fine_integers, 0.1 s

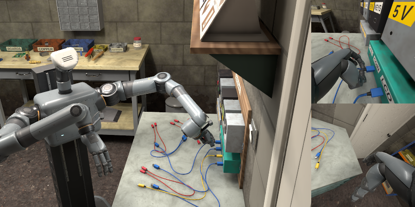R 499 -53 203, 0 0 -100, 100 0 0, 96, tips 17 -13 122, 29 106 123, 6 107 125, -18 107 121. L 538 546 73, 42 47 -78, 83 -55 11, 0, tips 16 -39 105, 24 -51 107, 6 -45 63, -14 -43 56. Base. Camera 1508 -472 1002, -74 51 -45, 58 81 -3
49934,-5271,20339,22210,22213,76,9600,1684,-1271,12193,2906,10597,12349,560,10700,12461,-1797,10680,12108,53842,54617,7316,-24210,-13506,-9254,0,1645,-3937,10500,2436,-5134,10728,560,-4509,6331,-1356,-4280,5606,0,0,0

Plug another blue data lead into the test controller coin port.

49952,-5260,20309,22211,22213,72,9600,1682,-1267,12195,2905,10593,12350,560,10697,12462,-1797,10676,12109,54669,55744,6807,-24248,-13533,-9231,39,2079,-5592,9688,2335,-3314,9595,560,-4460,6366,-1343,-4262,5614,2,0,-2
